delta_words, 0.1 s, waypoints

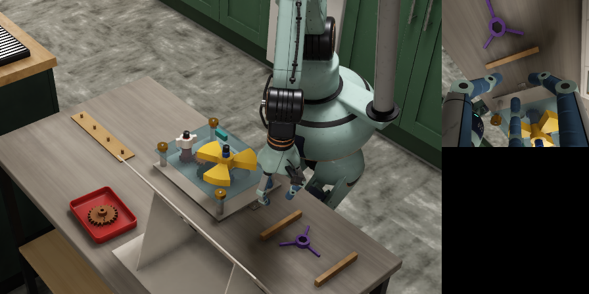R 145 1029 1119, -1 100 2, -99 -1 16, 48, tips 0 -32 147, 28 16 146, -28 16 147. Base. Camera 1115, 1 63 78, 100 -2 0

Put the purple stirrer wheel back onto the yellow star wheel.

R right 54 down 34 near 66 tipnear 1 ccw 17 tipright 1 open 1t500500500i500500500m500500500 B500501500
